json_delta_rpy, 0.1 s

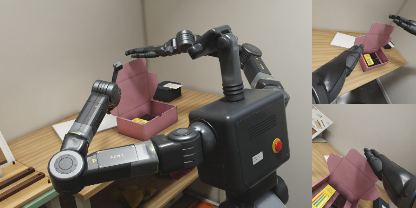R 585 -64 276, 44 22 -87, 79 36 49, 29, tips 55 104 74, 26 143 97, 5 153 102, -17 145 98, -39 122 87. L 437 125 208, -7 -80 -59, -99 -2 14, 29, tips 56 -104 74, 26 -143 97, 5 -153 102, -17 -145 97, -40 -122 85. Base. Camera -603 853 701, 72 -59 -37, -65 -75 -8

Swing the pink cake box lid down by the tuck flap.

{"left": {"position": {"x": 7.1, "y": -1.0, "z": -0.1}, "rotation": {"roll": -2.2, "pitch": 1.7, "yaw": 2.7}}}
